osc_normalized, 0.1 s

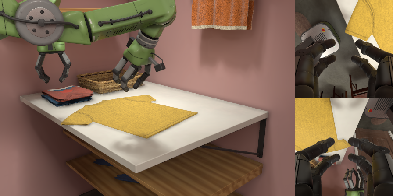R 517 -193 988, -6 52 -85, -99 -12 0, 25, tips 18 -25 145, 18 16 144, -18 16 144, -18 -16 144. L 426 103 977, 0 0 -100, 86 -50 0, 37, tips 18 29 146, 18 -24 146, -18 -24 146, -18 24 146. Base. Camera -46 -888 1193, 66 70 -27, 73 -68 -1

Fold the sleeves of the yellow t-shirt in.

[0.028, -0.004, -0.015, -0.053, -0.008, 0.006, 0.53, 0.000, -0.034, 0.008, 0.000, 0.073, 0.012, 0.000, 0.073, 0.012, 0.000, -0.073, 0.012, 0.022, -0.011, -0.006, 0.008, 0.000, 0.116, 0.34, 0.000, 0.000, 0.000, 0.000, 0.000, 0.000, 0.000, 0.000, 0.000, 0.000, 0.000, 0.000, 0.000, 0.000, 0.000]
